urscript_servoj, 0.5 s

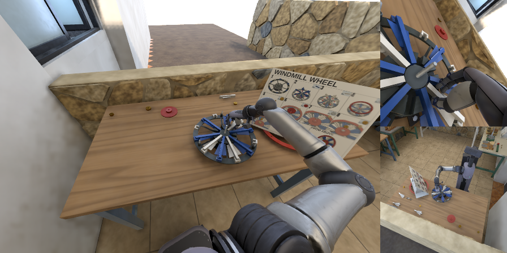R joints 135 102 55 102 -90 -64 -11, 439 -421 75, 1 1 -100, 98 21 1, 17, tips 13 22 105, 20 52 106, 5 53 105, -8 35 49. Torso joints 683. Base. Head -26 46. Camera 122 -38 537, 63 -30 -72, -43 -90 0
servoj([2.3579, 1.7789, 0.9572, 1.7850, -1.5641, -1.1154, -0.1870])
rq_move(200)
set_thumb([0.013, 0.022, 0.105])
set_index([0.020, 0.052, 0.106])
set_middle([0.005, 0.053, 0.105])
set_ring([-0.008, 0.035, 0.049])
set_torso([0.683])
set_base([0.000, 0.000, 0.0000])
set_head([-0.4478, 0.7980])

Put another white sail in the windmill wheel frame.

servoj([2.3658, 1.6490, 0.9704, 1.6865, -1.6142, -1.1125, -0.0850])
set_thumb([0.013, 0.025, 0.105])
set_index([0.019, 0.055, 0.105])
set_middle([0.006, 0.054, 0.105])
set_ring([-0.008, 0.033, 0.055])
set_base([0.000, 0.000, -0.0001])
set_head([-0.4467, 0.7981])
